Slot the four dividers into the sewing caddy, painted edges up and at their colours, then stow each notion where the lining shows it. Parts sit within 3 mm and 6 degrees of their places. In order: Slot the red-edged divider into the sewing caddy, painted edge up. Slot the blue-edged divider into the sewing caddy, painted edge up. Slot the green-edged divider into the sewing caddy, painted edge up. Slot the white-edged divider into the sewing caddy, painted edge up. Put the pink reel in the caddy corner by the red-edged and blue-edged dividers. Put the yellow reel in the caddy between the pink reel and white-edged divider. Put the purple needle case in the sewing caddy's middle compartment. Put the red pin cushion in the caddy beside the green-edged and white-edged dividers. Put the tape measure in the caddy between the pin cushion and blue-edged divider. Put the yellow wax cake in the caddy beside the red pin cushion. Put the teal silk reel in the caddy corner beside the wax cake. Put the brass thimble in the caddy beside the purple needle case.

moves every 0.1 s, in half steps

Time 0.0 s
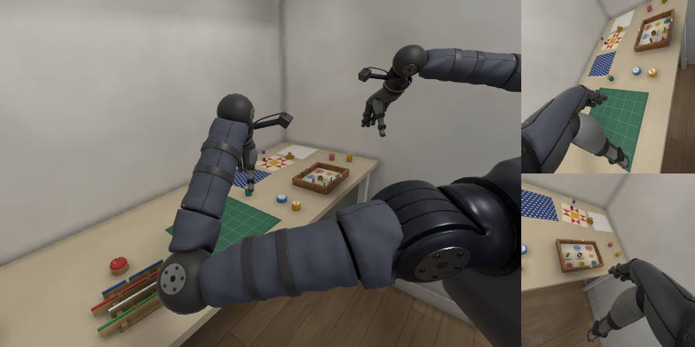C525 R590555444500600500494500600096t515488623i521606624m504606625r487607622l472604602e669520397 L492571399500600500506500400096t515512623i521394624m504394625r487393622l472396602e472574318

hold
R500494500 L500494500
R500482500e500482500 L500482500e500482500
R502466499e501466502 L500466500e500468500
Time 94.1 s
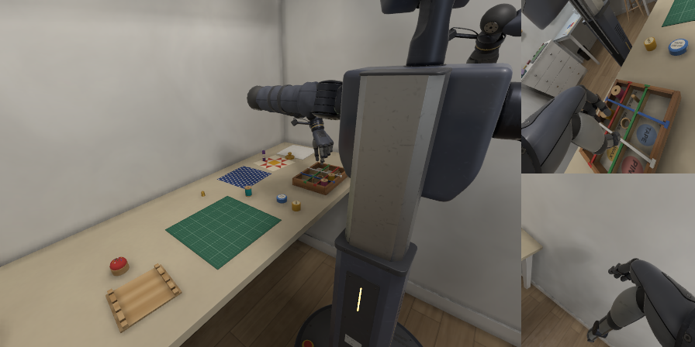C525 R679533473500600500554500584096t515488623i521606624m504606625r487607622l472604602e713502388 L562609515502600498471502596019t515477624i515430625m507456572r490459563l478460556e499534501

L439500564501438502500r500500502
L439500564500438500500r500501503
L439500564500438500500l500500502
L441500563501438502500
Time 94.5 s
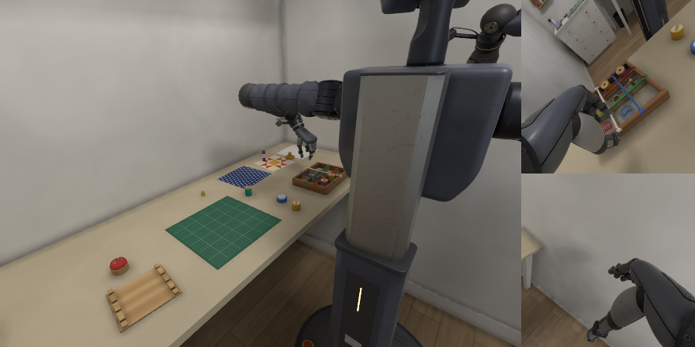C525 R679533473500600500554500584096t515488623i521606624m504606625r487607622l472604602e713502388 L549609529502600499430502571019t515477624i515429625m507456574r490460566l478461558e492531493

L441500563501438502500e478496474
L441500563501438502500l501500501e480498477
Re501500502 L441500563503438501500e484498479
L439500564503438501500
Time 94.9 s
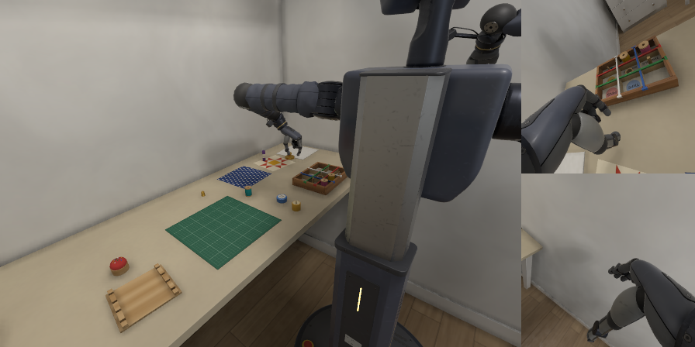C525 R679533473500600500554500584096t515488623i521606624m504606625r487607622l472604602e713502388 L536609544501600500405501531019t515477624i515429625m507456574r490460566l479461560e488530488

L441500563500438500500
L441500563500438500500
L442498564501438502500
L441500563501438502500
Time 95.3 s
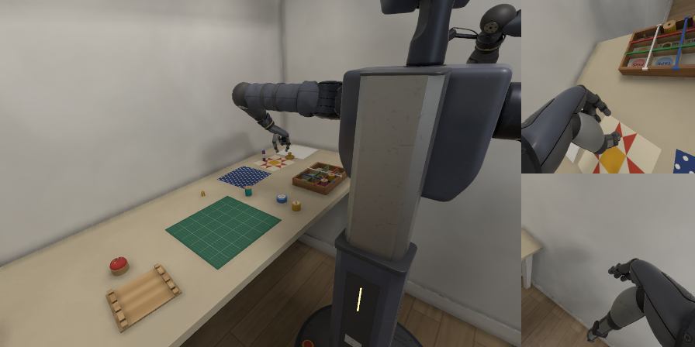C525 R679533473500600500554500584096t515488623i521606624m504606625r487607622l472604602e713502388 L523609558501600500401501483019t515477624i515429625m507456574r490460566l479461560e487529487

L441500563501438502500
L441500563501438502500
L442500564500440500500
L443500563500440500500
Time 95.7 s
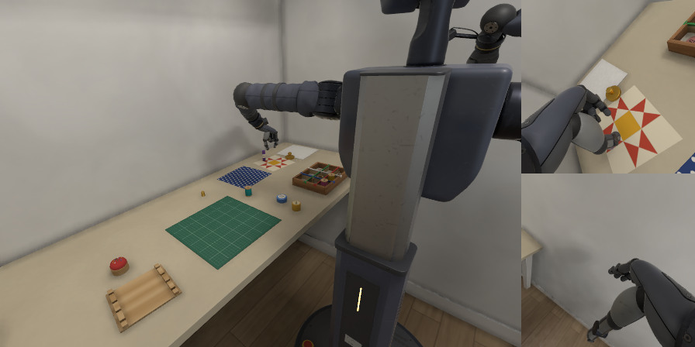C525 R679533473500600500554500584096t515488623i521606624m504606625r487607622l472604602e713502388 L509609573501600500420500440019t515477624i515429625m507456574r490460566l479461560e488529488

L447504558501442502500
L453508552501448502500
L466510539501464502500
L479508523501478502500
